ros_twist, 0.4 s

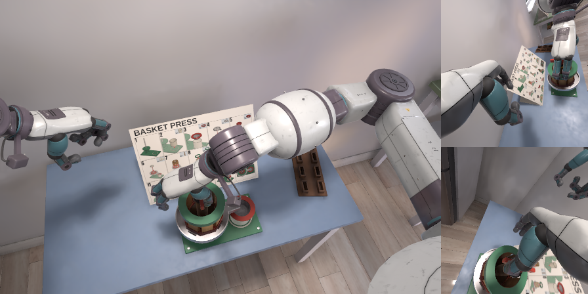R 560 149 286, 1 0 -100, 46 89 0, 90, tips 19 0 152, 30 110 155, 5 110 155. L 728 314 419, -1 -2 -100, -39 92 -1, 23, tips 24 -28 133, 25 -88 135, 8 -54 93. Base. Camera 248 232 1018, 48 -28 -83, -48 -88 3

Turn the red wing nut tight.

right_twist: {linear: {x: 0.026, y: 0.040, z: 0.001}, angular: {x: 0.00, y: 0.00, z: 0.00}}
right_gripper: {position: 0.079}
right_thumb: {thumb_x: 0.005, thumb_y: 0.012, thumb_z: 0.000}
right_index: {index_x: 0.000, index_y: 0.000, index_z: 0.000}
right_middle: {middle_x: 0.000, middle_y: 0.000, middle_z: 0.000}
left_twist: {linear: {x: 0.000, y: 0.000, z: 0.000}, angular: {x: 0.00, y: 0.00, z: 0.00}}
left_gripper: {position: 0.024}
left_thumb: {thumb_x: 0.000, thumb_y: 0.000, thumb_z: 0.000}
left_index: {index_x: 0.000, index_y: 0.000, index_z: 0.000}
left_middle: {middle_x: 0.000, middle_y: 0.000, middle_z: 0.000}
cmd_vel: {linear: {x: 0.000, y: 0.000}, angular: {z: 0.000}}
